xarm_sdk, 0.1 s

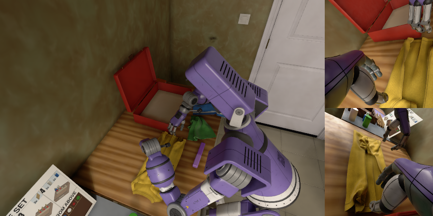R 375 -154 98, 0 0 -100, 51 86 0, 41, tips 15 19 124, 21 75 125, 4 74 125, -13 75 122. L 470 58 112, -1 0 -100, -70 72 0, 40, tips 15 -19 125, 21 -74 126, 4 -74 125, -12 -75 122. Base. Camera 159 601 1009, 28 -68 -67, -94 -35 -3
right.set_servo_cartesian([375.1, -154.0, 97.9, 180.0, 0.1, 149.3])
right.set_gripper_position(359)
right.move_thumb(15.1, 18.8, 124.2)
right.move_index(20.8, 74.5, 125.2)
right.move_middle(3.8, 74.2, 125.2)
right.move_ring(-12.6, 75.0, 121.8)
left.set_servo_cartesian([470.3, 57.7, 112.0, 179.8, -0.3, -135.7])
left.set_gripper_position(353)
left.move_thumb(14.8, -19.3, 124.6)
left.move_index(21.3, -74.2, 125.7)
left.move_middle(3.9, -74.1, 125.5)
left.move_ring(-12.3, -75.2, 121.7)
base.move(0.0, 0.0, 0.0)

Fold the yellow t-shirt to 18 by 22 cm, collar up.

right.set_servo_cartesian([374.8, -153.9, 97.5, 180.0, 0.1, 150.0])
right.set_gripper_position(362)
right.move_thumb(15.0, 19.1, 124.2)
right.move_index(20.7, 74.6, 124.9)
right.move_middle(3.8, 73.7, 125.4)
right.move_ring(-12.6, 75.1, 121.8)
left.set_servo_cartesian([470.5, 52.9, 112.0, 179.8, -0.3, -136.7])
left.move_thumb(14.9, -18.7, 124.8)
